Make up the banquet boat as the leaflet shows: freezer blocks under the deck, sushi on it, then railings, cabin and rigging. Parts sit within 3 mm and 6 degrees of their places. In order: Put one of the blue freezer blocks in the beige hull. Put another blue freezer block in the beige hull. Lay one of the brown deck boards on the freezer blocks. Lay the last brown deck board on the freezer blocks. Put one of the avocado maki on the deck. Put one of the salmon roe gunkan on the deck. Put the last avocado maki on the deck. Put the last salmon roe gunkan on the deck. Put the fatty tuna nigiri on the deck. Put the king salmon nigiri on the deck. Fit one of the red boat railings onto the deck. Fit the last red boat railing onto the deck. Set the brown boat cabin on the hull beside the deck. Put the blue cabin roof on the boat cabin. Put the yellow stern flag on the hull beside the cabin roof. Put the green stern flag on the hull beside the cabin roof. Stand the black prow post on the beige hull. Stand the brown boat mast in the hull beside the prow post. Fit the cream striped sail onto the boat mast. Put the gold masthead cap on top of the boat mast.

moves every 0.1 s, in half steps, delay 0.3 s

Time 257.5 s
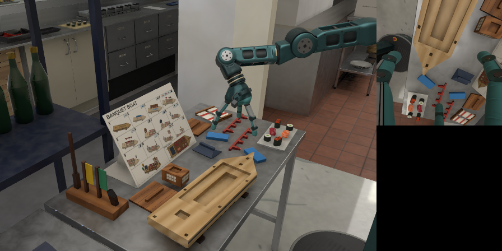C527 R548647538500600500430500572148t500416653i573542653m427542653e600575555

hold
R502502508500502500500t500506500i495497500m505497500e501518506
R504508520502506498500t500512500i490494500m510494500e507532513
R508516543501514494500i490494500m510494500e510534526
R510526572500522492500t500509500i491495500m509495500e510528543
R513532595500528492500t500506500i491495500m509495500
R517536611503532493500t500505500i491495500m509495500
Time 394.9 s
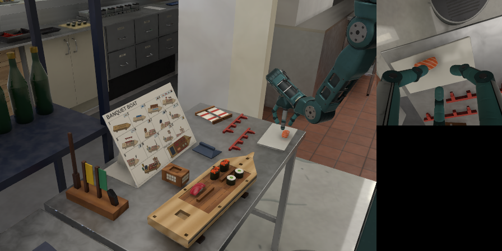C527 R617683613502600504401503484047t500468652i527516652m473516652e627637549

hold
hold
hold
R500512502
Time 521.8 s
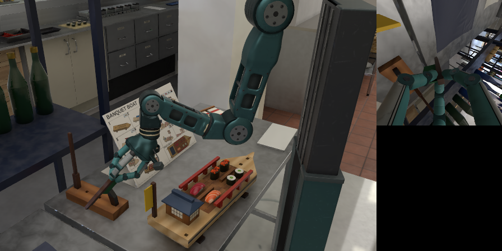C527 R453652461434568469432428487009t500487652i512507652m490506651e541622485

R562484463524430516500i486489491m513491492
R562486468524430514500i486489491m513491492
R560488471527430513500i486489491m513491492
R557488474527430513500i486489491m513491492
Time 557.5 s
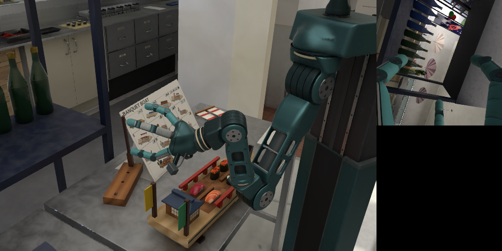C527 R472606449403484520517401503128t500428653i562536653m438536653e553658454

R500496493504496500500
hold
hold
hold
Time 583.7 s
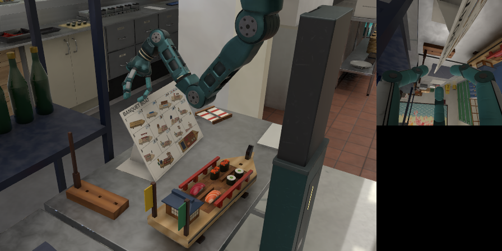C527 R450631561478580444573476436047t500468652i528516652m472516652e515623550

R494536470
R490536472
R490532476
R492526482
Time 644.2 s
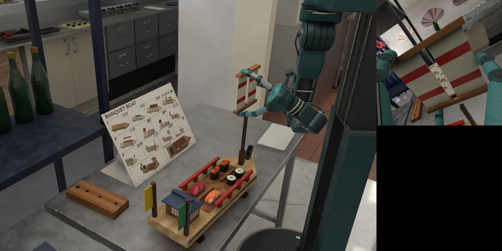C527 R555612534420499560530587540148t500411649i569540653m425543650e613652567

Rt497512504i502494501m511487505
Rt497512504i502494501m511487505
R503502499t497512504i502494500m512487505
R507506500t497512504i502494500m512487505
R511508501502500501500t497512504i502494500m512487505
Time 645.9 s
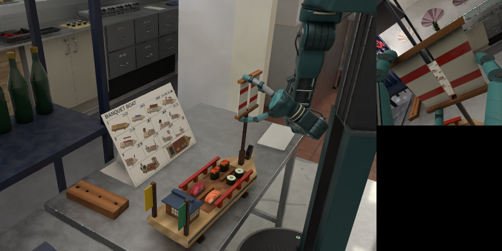C527 R557617534420499560529587541148t500411649i569540653m425543650e613651570

Rt497512504i502494501m512487505
R500502500t497512504i502494500m512487505
R499506502t497512504i502494500m512487505
R499512502501500503500t497512504i502494500m512487505
R499518502t497512504i502494500m512487505
R500526500t497512504i502494500m511487505
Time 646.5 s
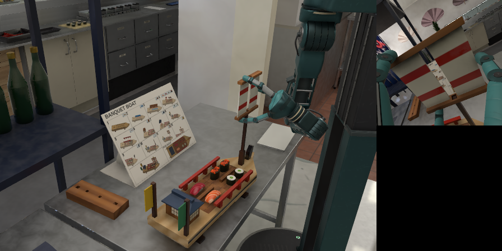C527 R557618534420499560529587541148t500411649i569540653m425543650e613651570

R500538500t497512504i502494500m511487505
R500546500t497512504i502494501m511487505
R500554500t497512504i502494501m511487505
R500560500t497512504i502494501m512487505
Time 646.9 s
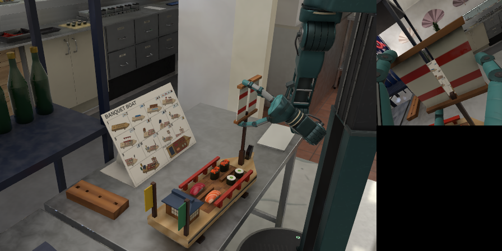C527 R557622534420497560528587541148t500411649i569540653m425543650e613651571

R500562500t497512504i502494500m512487505
R500558500t497512504i502494500m512487505
R500548500t497512504i502494500m512487505
R500540500t497512504i502494500m511487505
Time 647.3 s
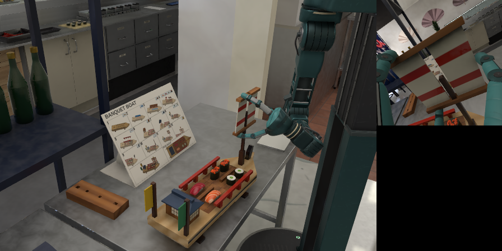C527 R557635534420497560528587541148t500411649i569540653m425543650e613651573

R500530500t497512504i502494500m511487505
R500520500t497512504i502494501m511487505
R500510500t497512504i502494501m511487505
Rt497512504i502494501m511487505
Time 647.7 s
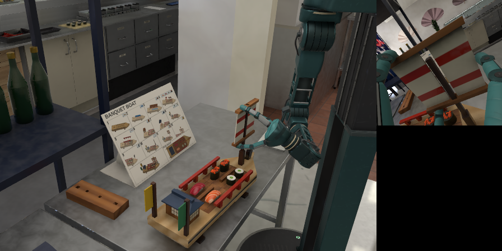C527 R557645535420497560528587541148t500411649i569540653m425543650e613651572

Rt497512504i502494500m512487505
Rt497512504i502494500m512487505
Rt497512504i502494500m512487505
R500502500t497512504i502494500m511487505
R500504500t497512504i502494500m511487505
R500504500t497512504i502494500m511487505
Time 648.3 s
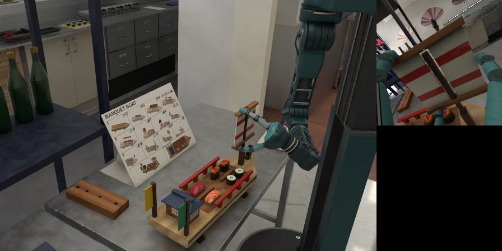C527 R557647535420498560528587541148t500411649i569540653m425543650e613651572

R500506500t497512504i502494501m511487505
R500508500t497512504i502494501m511487505
R500508500t497512504i502494501m511487505
R500508500t497512504i502494500m512487505
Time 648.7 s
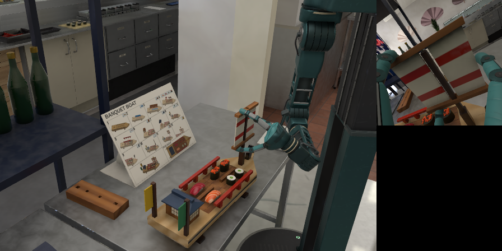C527 R557647535420498560528587541148t500411649i569540653m425543650e613651571

R500508500t497512504i502494500m512487505
R500510500t497512504i502494500m512487505
R498510499t497512504i502494500m511487505
R498510499t497512504i502494501m511487505
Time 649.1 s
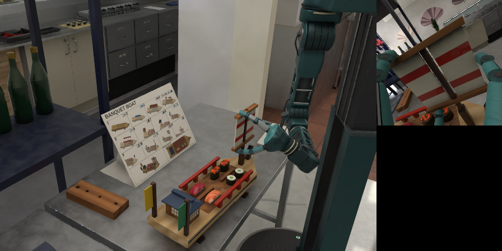C527 R557649535420498560528587541148t500411649i569540653m425543650e613651571

R500510500t497512504i502494501m511487505
R502510501t497512504i502494501m511487505
R500510500t497512504i502494500m512487505
R500510500t497512504i502494500m512487505
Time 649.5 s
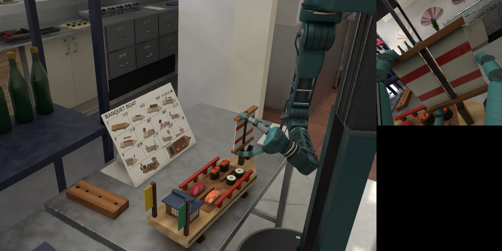C527 R557652534420498560528587541148t500411649i569540653m425543650e613651570

R500510500t497512504i502494500m512487505
R500510500t497512504i502494500m511487505
R500510500t497512504i502494500m511487505
R500510500t497512504i502494500m512487505
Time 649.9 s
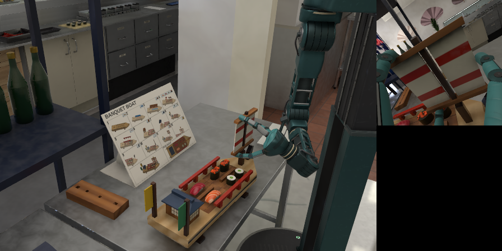C527 R557654534420498560528587541148t500411649i569540653m425543650e613651570

R500510500t497512504i502494501m512487505
Rt497512504i502494501m511487505
Rt497512504i502494501m511487505
Rt497512504i502494500m511487505
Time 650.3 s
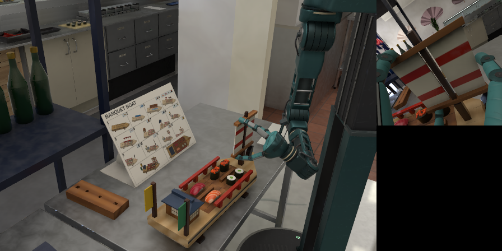C527 R557656534420498560528587541148t500411649i569540653m425543650e613651569

Rt497512504i502494500m512487505
Rt498509503i501496500m509491504
Rt499503501i501499500m503497501
Rt500499500m499500500
Rt500499500i502501500m499501499
Rt500498499i502501500m499501499
Rt500498499i503502500m499501499
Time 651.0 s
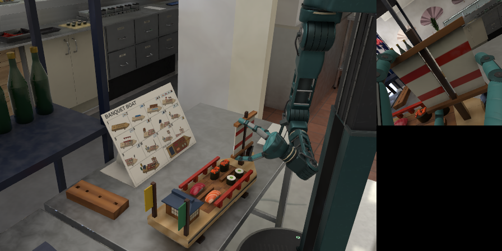C527 R557657534420498560528587541148t500411649i569540653m424544650e613652569

Rt500494496i506504497m495503496
Rt500492495i511506493m489506492
Rt500495497i510506493
Rt500499499m495503496
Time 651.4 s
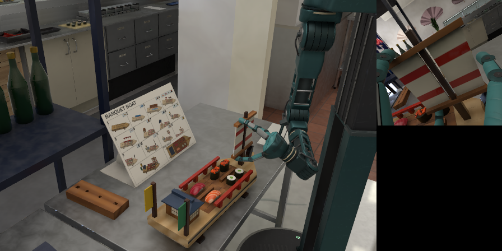C527 R557657534420498560528587541148t500408648i571541653m422545649e613652569

Rm499500500
Rt500502501m502499503
Rm503498503
hold
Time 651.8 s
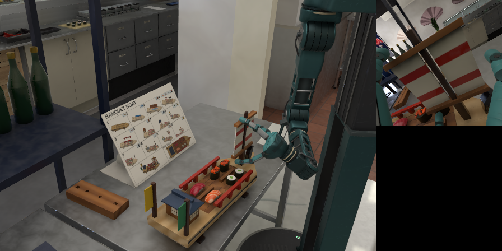C527 R557657534420498560528587541148t500402644i582547646m413550642e613652569

hold
R505500496
R512500491
R524502482
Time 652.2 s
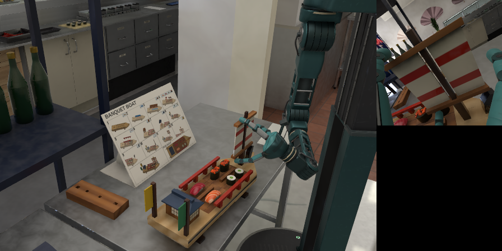C527 R557657534420498560528587541148t500403645i583548646m416549644e613652569

R534500473498502499500
R528494463493502500500
R512490459486504504500
R486484453473506503500
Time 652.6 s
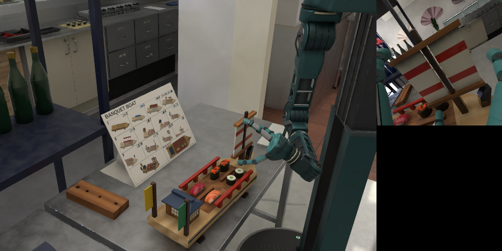C527 R561657532420498560528587541148t500404645i583548646m416549645e612652567

R465482452461506503500
R471488470471504502500
R488496489
hold
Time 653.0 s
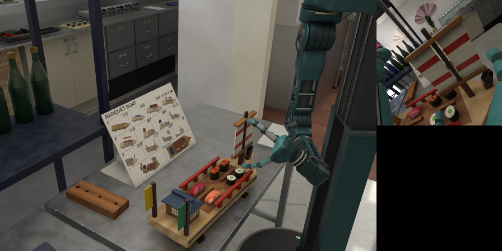C527 R561654522422506563528592526148t500404645i583548646m416549645e612653557

hold
hold
hold
R491500492496502500500t500506504i495497504m505497504
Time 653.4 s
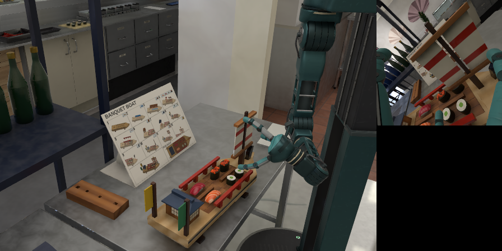C527 R559654519423511563528594517148t500404645i583548646m416549645e612653551

R478502485486504501500t500512507i490494507m510494507
R459502472473508503500t500512506i489494506m510494507
R438502460463512504500t500510504i489494504m511494505
R415500451455516506500t500507501i490494501m510494502
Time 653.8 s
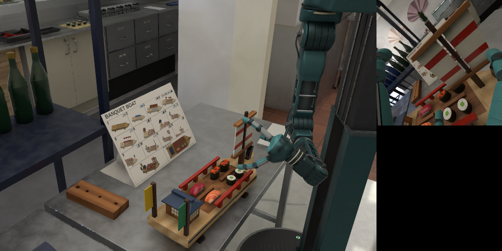C527 R557654518424513563528595515148t500406647i581547647m418547646e612653550

R399500447448516510500i490494501m509495501
R389498448445514512500t500504500i489494500m510494500
R385496455444512514500t500505500i489494500m511494500
R385494464443510516500t500509500i490494500m510494500
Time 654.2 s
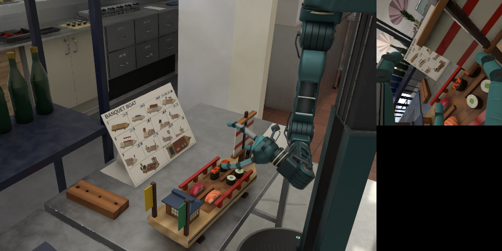C527 R542654510429528565523596483142t500419652i567539652m431540652e607652535

R383494470442510517500t500510500i489494500m511494500
R384492477441512519500t500509500i489494500m511494500
R387490484440514521500t500508500i489494500m511494500
R394488492437516522500t500508500i489494500m511494500
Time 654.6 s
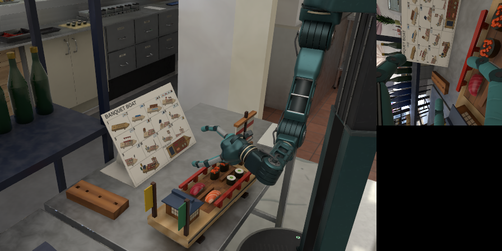C527 R517654500431546556510582444118t500427653i555532652m443533652e593644517

R399486500437518522500t500509500i490494500m511494500
R405482508438522524500t500510500i490494500m510494500
R411480514439526525500t500510500i490494500m510494500
R417478520439530525500t500510500i490494500m510494500
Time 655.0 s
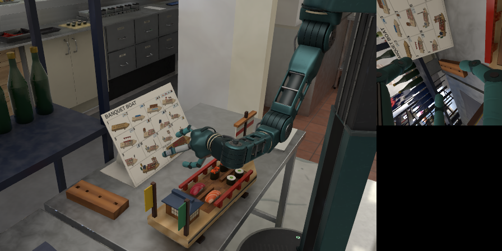C527 R493652497429557541490549413091t500438653i542524652m456525652e577634509

R424478524439532525500t500511500i490494500m510494500
R432476530439536525500t500512500i491495500m510494500
R439476534441538526500t500512500i496497500m504498500
R450476536448538523500t500512500i497498500m504497500
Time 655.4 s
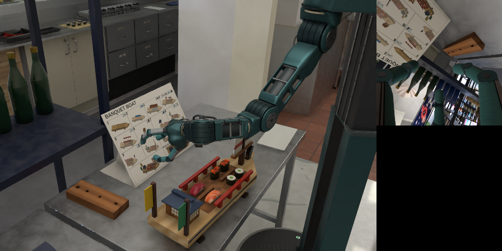C527 R474648500425559529465502406065t500450653i531518652m468519652e563624509

R460480534457534519500t500512500
R473486526470524513500t500502499i495497499m505497499
R485492514482516508500t500509497i486492495m514492495
R494494506491508504500t500504500i501500500m501500500
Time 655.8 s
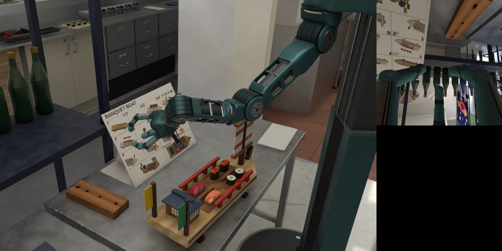C527 R461643508422556528445458428045t500465653i525514652m474515652e552616513

R499498502t500506499i496498498m505497498
Rt500498502i507504503m493504503
Rt500499501
R499500502500500500500t500499501i505503502m495503502
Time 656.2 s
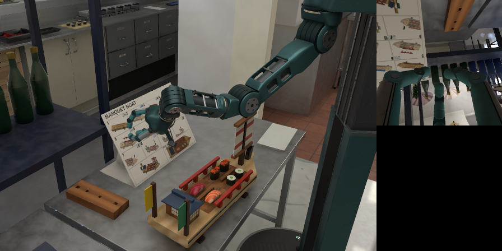C527 R458641511422555529440447440029t500473651i518510651m482510651e549613515

R495498504495504501500
R491494511487512506500
R484488523475524511500
R477484535466534515500
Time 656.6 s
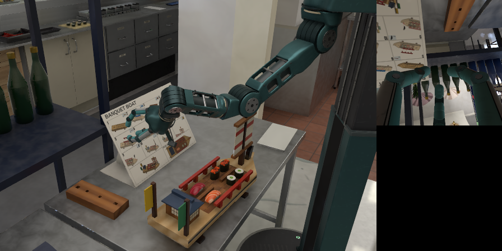C527 R458642511422555529440447440037t500472652i523513653m477513653e549614516

R475480548458542517500
R477478556452550519500
R483478562451554518500
R489478563451554518500
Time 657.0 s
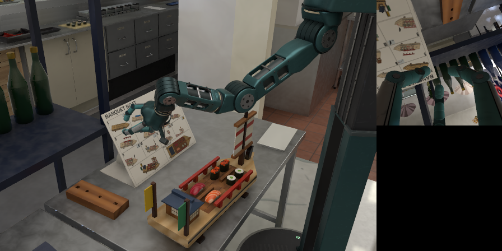C527 R454639517423554534436431466038t500472652i524514653m477514653e546611519

R494480563452554516500
R500482564451556513500
R505482567451556513500
R511482569452556512500
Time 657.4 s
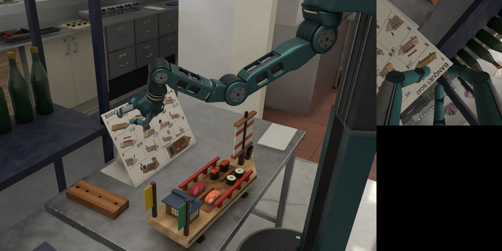C527 R451634530431558543444419519038t500472652i524514653m477514653e541609527

R518484570452554512500
R522482570452554512500
R531482571450554511500
R539484573449552508500
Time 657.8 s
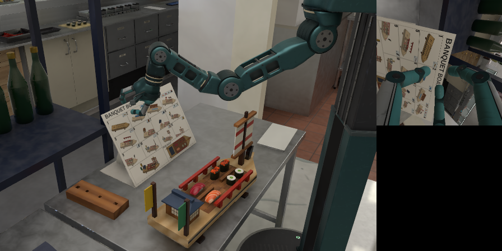C527 R453630545444569546470432566038t500472652i524514653m477514653e538609538

R549484576449550508500
R556482576451548509500
R561480570457542507500
R559482562465534505500
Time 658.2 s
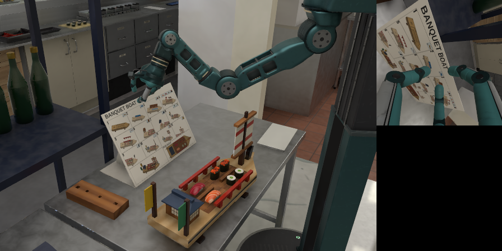C527 R461627560455581537507462592038t500472652i524514653m477514653e539613552

R546488545476524502500
R529494526484514500500
R512496511493506500500
hold
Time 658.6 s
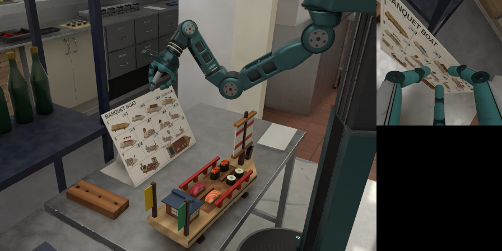C527 R474623575459588523535491593038t500472652i524514653m477514653e545620566

R500500500
hold
hold
hold
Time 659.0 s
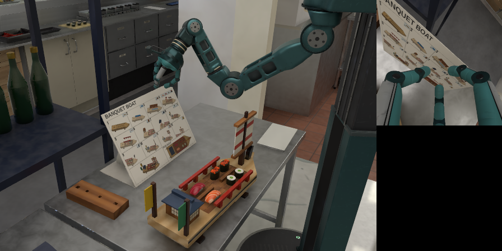C527 R476623577460589521539496592038t500472652i524514653m477514653e547621570

B501500497
B506500487
B513500474
B520499463
R495504506 B526499455
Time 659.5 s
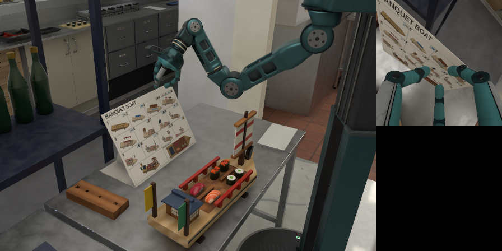C527 R476622578460589521540496592038t500472652i524514653m477514653e547621570

B531499448
R497502501500502500500 B534499441
R500500500 B535499435
R501500502 B536499433
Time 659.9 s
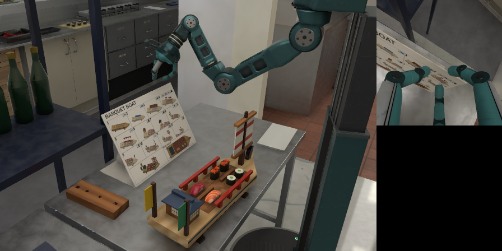C527 R472622602463589527553496585038t500472652i524514653m477514653e542621582

B535499433
B533499436
B529499441
B525499451
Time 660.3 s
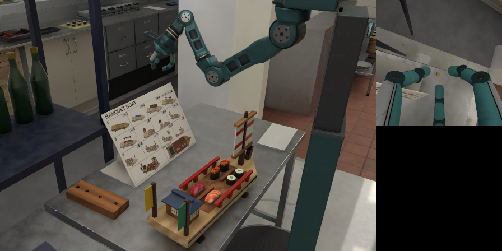C527 R471623637470589534570496572038t500472652i524514653m477514653e535621602

R502498496 B519500463
B512500476
R502498494 B505500487
R502496492
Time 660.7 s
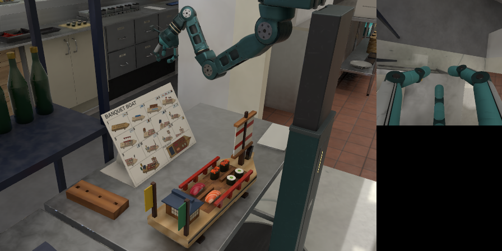C527 R475623665476589538581496559038t500472652i524514653m477514653e533621621

hold
hold
hold
R498502504
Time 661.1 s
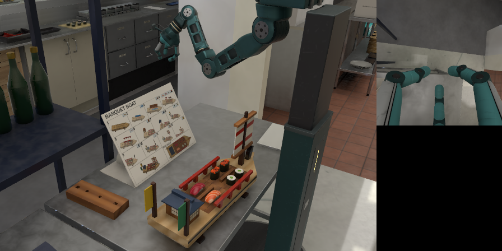C527 R476623668477589539582496556038t500472652i524514653m477514653e533621625

hold
hold
hold
hold
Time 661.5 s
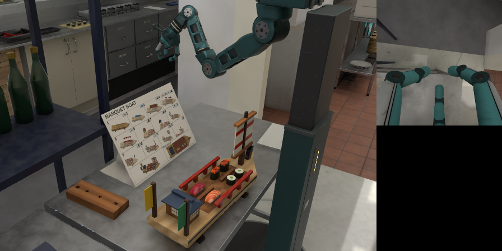C527 R477623669477589539583496556038t500472652i524514653m477514653e533621625

R502512498498500498500
R502528496494502498500
R506552490490504496500
R509574482486504493500
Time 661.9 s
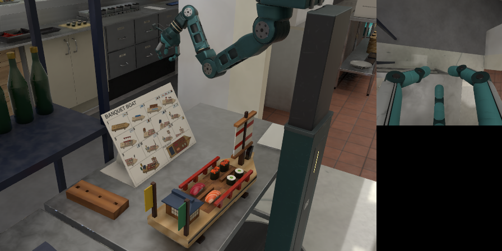C527 R477623669478589539583496556038t500472652i524514653m477514653e533621625

R511594475482506491500
R513608473478508491500
R517614471478510491500
R519614471478510491500
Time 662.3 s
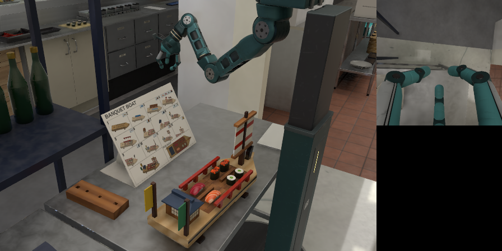C527 R478636666482593532584498554038t500472652i524514653m477514653e535626622

R519614469480512491500
R521614467480512491500
R521612467480512491500
R521608469482512491500
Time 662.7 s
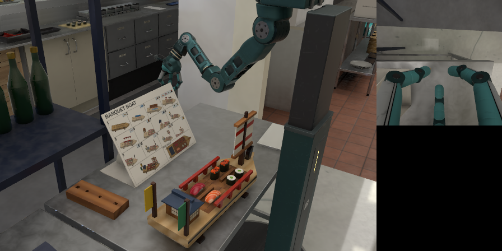C527 R482661659491598516588500548038t500472652i524514653m477514653e541634616

R517590475488508495500
R511566485494504496500
R506540494
R502520498
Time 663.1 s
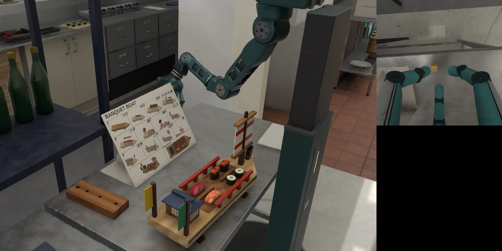C527 R487685652499600502592500540038t500472652i524514653m477514653e547640610

hold
hold
R500500500
hold
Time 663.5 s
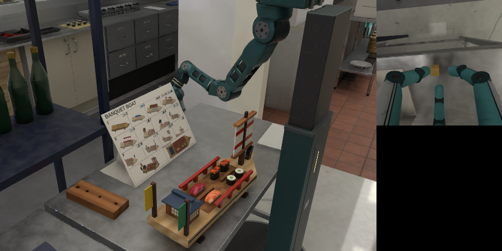C527 R488693651500600501592499539038t500472652i524514653m477514653e548641608

R500500498498500500500
R498500494
R498502490
R495508488500498500500
R495514488
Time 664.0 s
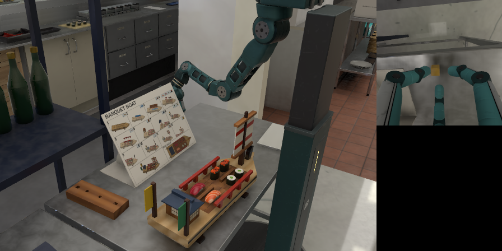C527 R488693650500600500592500539038t500472652i524514653m477514653e548641608

R498520492
R500526498
R500526500
R500524500
